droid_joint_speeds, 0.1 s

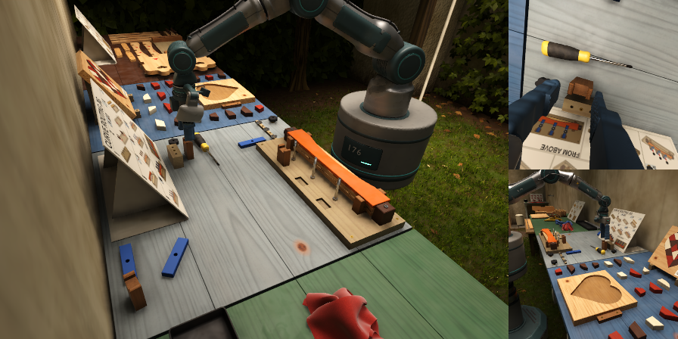R joints 34 56 64 -1 60 -11, 617 -394 94, 0 -1 -100, 38 92 -1, 54. Torso joints 173. Base. Camera 1156 344 597, -62 -53 -58, -66 75 3

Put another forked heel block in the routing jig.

[0.05, 0.08, 0.02, 0.10, -0.15, -0.10, 0.40, 0.000, 0.000, 0.000, 0.00]
